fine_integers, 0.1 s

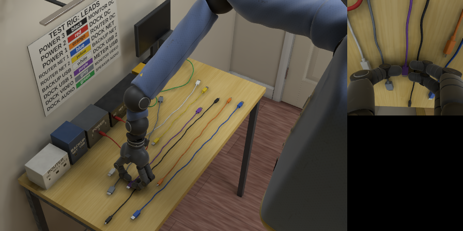R 690 -3 6, -1 20 -98, -100 0 1, 14, tips 0 -18 156, 15 19 158, -15 18 159. Base. Camera -13 810 1370, 39 -61 -69, -84 -55 0
69019,-340,592,-21130,21180,2239,1426,0,-1819,15598,1517,1888,15817,-1517,1826,15851,0,0,0

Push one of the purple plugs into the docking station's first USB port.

69022,-331,590,-21127,21177,2248,1067,0,-1719,15897,1517,1588,16017,-1517,1502,16009,-3,-1,-4
